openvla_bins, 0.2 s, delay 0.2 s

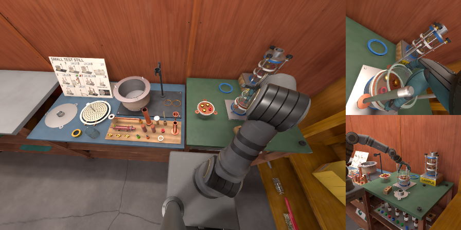R 454 -112 693, 0 54 84, 58 -68 44, 81, tips 13 -14 101, 19 92 103, 3 90 105. Base. Camera 667, 0 -54 -84

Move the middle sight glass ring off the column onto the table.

128 125 122 128 128 128 247 128 128 128 128 128 128 128 128 128 128 128 128
